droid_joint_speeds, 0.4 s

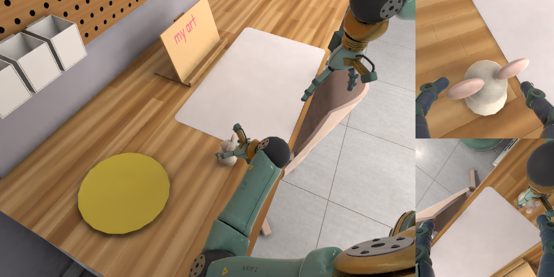R joints 110 20 -85 102 105 -96 -7, 358 8 287, 0 0 -100, 0 100 0, 83, tips 0 -50 96, 0 49 97. L joints 26 31 -43 113 -4 -85 154, 440 149 58, 67 21 -71, 30 -95 0, 60, tips 0 36 96, 0 -35 97. Torso joints 335. Camera 73 347 627, 57 -21 -79, -31 -95 3

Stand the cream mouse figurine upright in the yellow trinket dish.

[0.00, 0.00, 0.00, 0.00, 0.00, 0.00, 0.00, 0.00, 0.000, 0.000, 0.000, 0.000, 0.000, 0.000, 0.01, -0.01, 0.00, -0.02, 0.00, 0.01, -0.01, 0.58, 0.000, -0.036, 0.000, 0.000, 0.030, 0.002, 0.000]
